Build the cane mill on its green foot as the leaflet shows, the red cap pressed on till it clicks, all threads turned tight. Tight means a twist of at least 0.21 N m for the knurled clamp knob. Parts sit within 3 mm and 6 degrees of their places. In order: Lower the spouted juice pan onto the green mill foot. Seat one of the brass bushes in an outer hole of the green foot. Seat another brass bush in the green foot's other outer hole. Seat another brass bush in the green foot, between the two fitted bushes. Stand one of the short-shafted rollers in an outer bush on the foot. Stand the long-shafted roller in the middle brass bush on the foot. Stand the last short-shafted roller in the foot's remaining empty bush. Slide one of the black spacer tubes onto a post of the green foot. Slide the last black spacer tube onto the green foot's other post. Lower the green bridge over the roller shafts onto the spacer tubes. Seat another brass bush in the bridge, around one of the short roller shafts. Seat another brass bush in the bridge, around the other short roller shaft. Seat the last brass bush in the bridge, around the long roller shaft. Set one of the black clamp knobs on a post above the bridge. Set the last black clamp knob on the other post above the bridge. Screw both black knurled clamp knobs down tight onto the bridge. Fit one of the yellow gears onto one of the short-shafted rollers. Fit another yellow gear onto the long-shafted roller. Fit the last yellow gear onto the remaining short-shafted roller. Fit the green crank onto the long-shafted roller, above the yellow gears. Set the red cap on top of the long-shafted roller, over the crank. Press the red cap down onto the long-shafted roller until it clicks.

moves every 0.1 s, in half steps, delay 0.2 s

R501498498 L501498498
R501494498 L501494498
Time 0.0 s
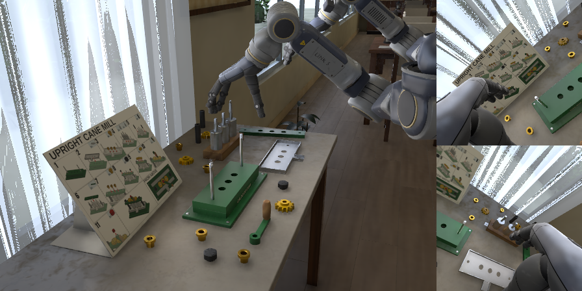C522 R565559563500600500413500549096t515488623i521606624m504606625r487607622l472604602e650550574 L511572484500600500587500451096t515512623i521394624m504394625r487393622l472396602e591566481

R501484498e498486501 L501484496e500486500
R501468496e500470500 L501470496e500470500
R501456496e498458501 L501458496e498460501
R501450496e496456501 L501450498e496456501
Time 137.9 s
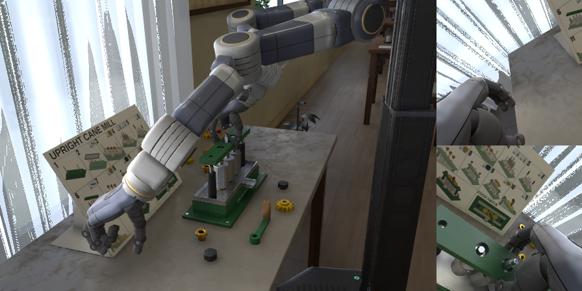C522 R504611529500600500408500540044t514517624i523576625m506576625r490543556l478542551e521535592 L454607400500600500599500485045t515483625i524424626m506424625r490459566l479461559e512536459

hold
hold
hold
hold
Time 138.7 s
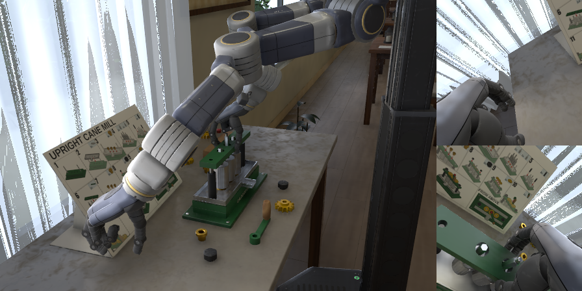C522 R504612529500600500408500540044t514517624i523576625m506576625r490543556l478542551e521535592 L454607400500600500599500485045t515483625i524424626m506424625r490459566l479461559e512536459

hold
hold
R503512503
R503530503t502525494i499487498m500488497
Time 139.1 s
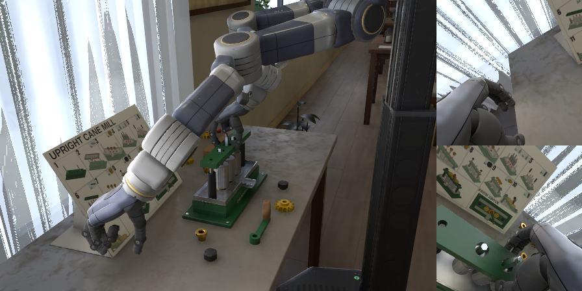C522 R504612529500600500408500540044t514517624i523576625m506576625r490543556l478542551e521535592 L454607400500600500599500485045t515483625i524424626m506424625r490459566l479461559e512536459

R502530501t501509499i500496500m500496499
R502518501t500499500i500501500m500501500
R502508501t500498500i500502500m500502500
Rt500497500i500503500m500503500
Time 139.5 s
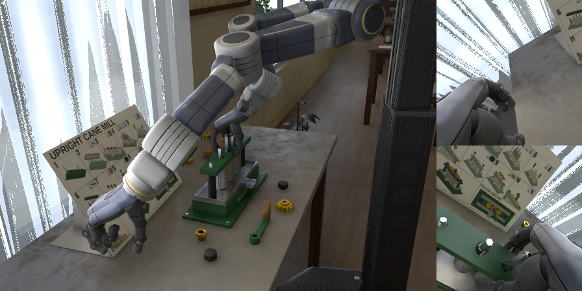C522 R504617529500600500408500540046t514516624i524577625m506577625r490543556l478542551e522539591 L455607400500600500599500485045t515483625i524424626m506424625r490459566l479461559e512536459

Rt500496500i500504500m500504500
Rt500493500i500506500m500506500r500498504l500498503
Rt501496500i500503500m500504500r500499504l500499503
Ri500502500m500502500r500498507l501498506
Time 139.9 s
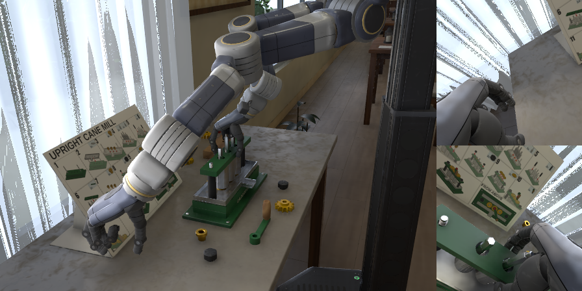C522 R504618529500600500408500540053t514512624i524580625m506581625r490543556l478542551e522539591 L455607400500600500599500485045t515483625i524424626m506424625r490459566l479461559e512536459

R502496501t501501500l500499503
R502474501r500500504l501498504e496482501
R502448501r500500502l501499503e493468506
R502424501r500500502e492460510
